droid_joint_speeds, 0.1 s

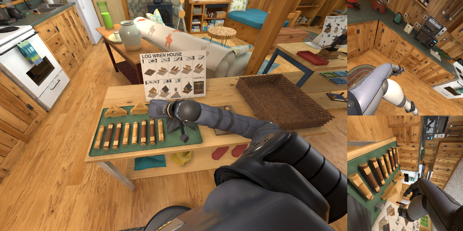R joints 14 53 -24 138 22 -64 -24, 509 -254 183, 69 -37 -62, 47 88 0, 19, tips 15 23 124, 15 70 125, 6 44 74, -10 40 66, -21 39 60. L joints -37 100 77 129 63 -104 160, 485 384 507, 89 -7 -45, 6 -96 28, 96, tips 15 12 123, 21 -106 124, 4 -106 125, -13 -107 122, -28 -104 102. Torso joints 710. Base. Head -36 48. Camera 134 -76 622, 53 -37 -76, -58 -81 -1

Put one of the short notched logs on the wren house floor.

[-0.53, -0.18, -0.10, -0.33, -0.57, 0.56, -0.03, 0.80, 0.000, 0.000, 0.000, 0.000, 0.000, 0.000, 0.000, 0.000, 0.000, 0.000, 0.000, 0.000, 0.000, 0.000, 0.000, 0.00, 0.00, 0.00, 0.00, 0.00, 0.00, 0.00, 0.00, 0.000, 0.000, 0.000, 0.000, 0.000, 0.000, 0.000, 0.000, 0.000, 0.000, 0.000, 0.000, 0.000, 0.000, 0.000, 0.000, 0.000, 0.000, 0.00, 0.00, 0.00]
